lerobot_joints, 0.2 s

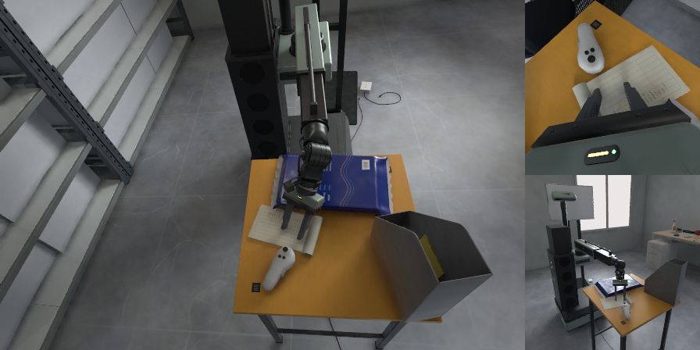R joints 88 195 -22 -63 -139, -6 -833 21, -31 -46 -83, -83 56 0, 50. Torso joints 452. Camera 70 -1276 900, -17 59 -79, 99 8 -15
{"j1.pos": 88.1, "j2.pos": 195.2, "j3.pos": -21.6, "j4.pos": -63.0, "j5.pos": -138.6, "grip.pos": 45, "t1.pos": 452.1}

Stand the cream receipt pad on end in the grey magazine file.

{"j1.pos": 89.2, "j2.pos": 187.5, "j3.pos": -19.3, "j4.pos": -61.8, "j5.pos": -143.9, "grip.pos": 45, "t1.pos": 451.5}
